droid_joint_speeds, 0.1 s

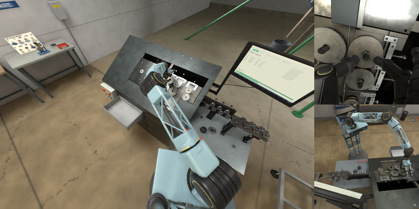R joints -43 75 -52 60 35 38 28, 1009 239 1155, 48 -25 -84, 80 -27 54, 33, tips 0 -29 175, 30 107 170, 0 27 178, -30 107 170. Torso joints 796. Base. Camera 14 216 1939, 60 10 -80, 16 -99 0

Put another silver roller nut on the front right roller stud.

[-0.05, -0.08, -0.01, 0.07, -0.03, 0.02, -0.01, 0.77, 0.000, 0.000, 0.000, 0.000, 0.019, -0.015, 0.000, 0.000, 0.000, 0.000, 0.050, -0.038, -0.002, 0.000, 0.000, 0.00]
